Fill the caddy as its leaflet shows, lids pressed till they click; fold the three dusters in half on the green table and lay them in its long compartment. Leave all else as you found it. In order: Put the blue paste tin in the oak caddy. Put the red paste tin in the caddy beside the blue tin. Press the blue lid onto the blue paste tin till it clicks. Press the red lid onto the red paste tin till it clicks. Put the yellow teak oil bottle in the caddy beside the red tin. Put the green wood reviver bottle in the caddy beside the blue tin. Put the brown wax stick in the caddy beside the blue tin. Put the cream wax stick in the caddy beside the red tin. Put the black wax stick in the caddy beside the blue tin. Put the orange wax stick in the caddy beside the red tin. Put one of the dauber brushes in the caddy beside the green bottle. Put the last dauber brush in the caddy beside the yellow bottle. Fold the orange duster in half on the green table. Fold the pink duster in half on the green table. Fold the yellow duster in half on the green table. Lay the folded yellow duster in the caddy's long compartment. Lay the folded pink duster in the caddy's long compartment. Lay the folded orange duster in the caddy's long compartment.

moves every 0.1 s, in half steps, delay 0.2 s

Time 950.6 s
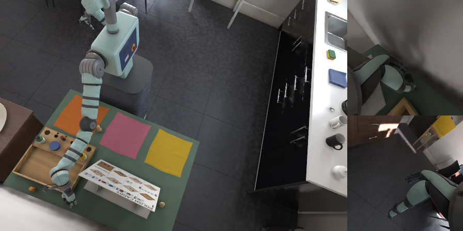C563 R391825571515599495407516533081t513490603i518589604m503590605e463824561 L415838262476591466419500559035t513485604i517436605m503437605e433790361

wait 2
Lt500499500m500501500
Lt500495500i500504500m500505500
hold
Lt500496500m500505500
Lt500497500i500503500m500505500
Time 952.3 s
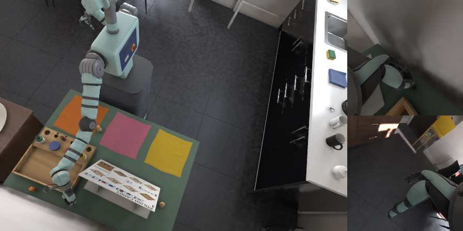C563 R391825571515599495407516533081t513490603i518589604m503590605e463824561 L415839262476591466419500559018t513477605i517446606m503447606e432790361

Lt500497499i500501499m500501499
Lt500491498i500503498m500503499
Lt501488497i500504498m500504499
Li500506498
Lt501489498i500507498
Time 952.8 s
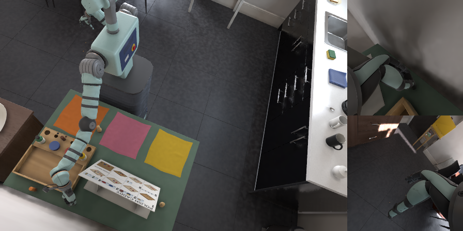C563 R391825571515599495407516533081t513490603i518589604m503590605e463824561 L415839262476591466419500559015t513477604i517449605m503448605e432790361

Lm501504498
Li499508497
Lt501490497
hold
L501488502
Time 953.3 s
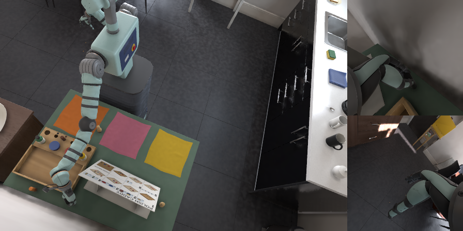C563 R391825571515599495407516533081t513490603i518589604m503590605e463824561 L415839262476591466419500559013t513475604i518449605m504448605e432790361

L501476502
L503454503
L501432504
L497426510t502488497
L491428518t502486496m500504499e513502500
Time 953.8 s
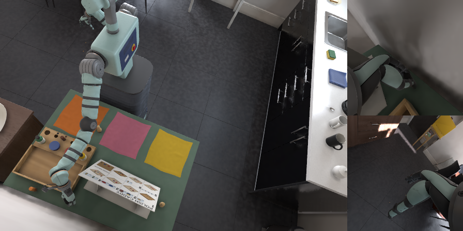C563 R391825571515599495407516533081t513490603i518589604m503590605e463824561 L415834262475591466419500559013t513476604i517450605m504449605e434790361

L483438531500506500500t502485495i500509497m500505498
L475450544500514500500t502484495i500510497
L468464555502516499500
L464476561502514499500t502485495
L463482564502514499500
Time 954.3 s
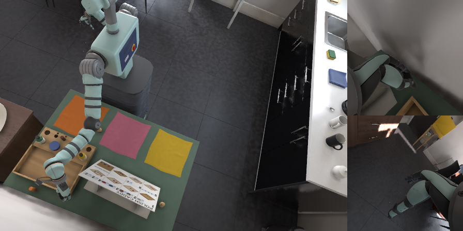C563 R391825571515599495407516533081t513490603i518589604m503590605e462824561 L411817269474591467422501563013t513475604i518450605m504449605e438794364

L465486565502516499500
L466488567502516499500
L466490567502518499500e500528530
L468492566502522499500e505524528
L468494566503526501500e508524529
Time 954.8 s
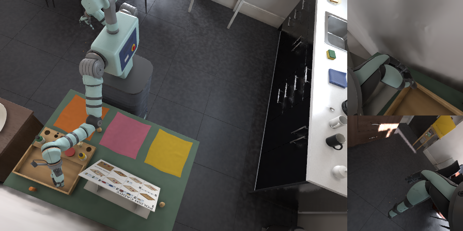C563 R391825571515599495407516533081t513490603i518589604m503590605e462824561 L402812286470591471432501573013t514475604i518450605m504449605e437804372

L468496566503530501500
L468496568502530499500
L470496567502528499500
L468498568502528499500
L469500570502528499500e510516524
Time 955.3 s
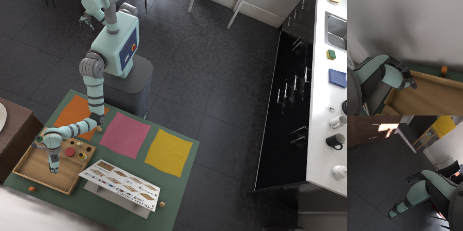C563 R391825571515599495407516533081t513490603i518589604m503590605e463824561 L393811303465591479450501586013t514475604i518450605m504449605e440811380

L471500569502528499500
L473500569502530499500
L472500567503530501500
L475502568502530499500
L477504569502530499500
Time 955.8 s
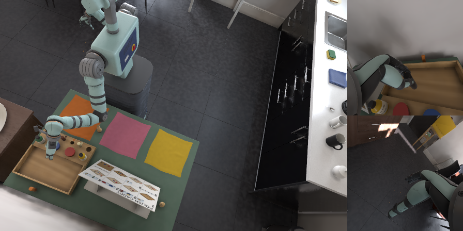C563 R391825571515599495407516533081t513490603i518589604m503590605e462824561 L384811324462592490477501597013t514475604i518450606m504449605e443816388

L481506568502530499500
L485510567502530499500e528504520
L488512565502530499500
L492512562502530499500
L492516556502528499500e540494512
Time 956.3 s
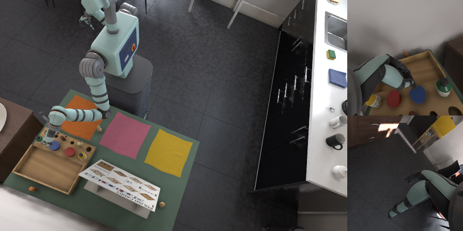C563 R391825571515599495407516533081t513490603i518589604m503590605e462824561 L378813342462592501504501600013t514475604i518450606m504449605e448819394

L494522551502526499500e551486502
L498534539500518500500e552484503
L500544525e547486507
L501538515e535486503
L503524508e523488499
